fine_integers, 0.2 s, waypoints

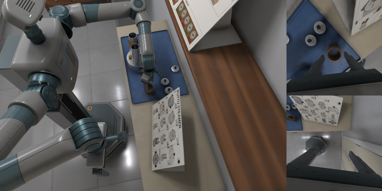R 370 -476 474, 0 0 -100, 0 -100 0, 128. L 538 56 83, 0 0 -100, -43 -90 0, 83. Base. Camera 531 -618 1209, -3 47 -88, 100 -1 -4
37014,-47613,47361,-31388,-4,35,12800,53767,5557,8301,-30651,6878,-18,8349,0,0,0

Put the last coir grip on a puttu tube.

37040,-47601,47355,-31392,-3,38,12800,53736,5629,5207,-30651,6881,-14,8350,-1,1,-2
